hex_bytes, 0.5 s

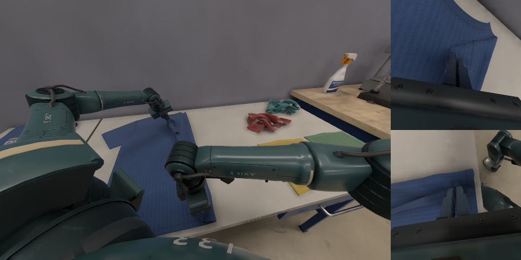R 19 410 180, 21 98 4, 22 -1 -98, 5. L -167 405 655, 14 84 52, 88 -35 32, 3. Base. Head 37 37. Camera 1284, 0 60 80, 100 0 0

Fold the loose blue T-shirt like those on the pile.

78E7FB8987FB829800F0C7A17358CE7C18297CEFFF800800800800800
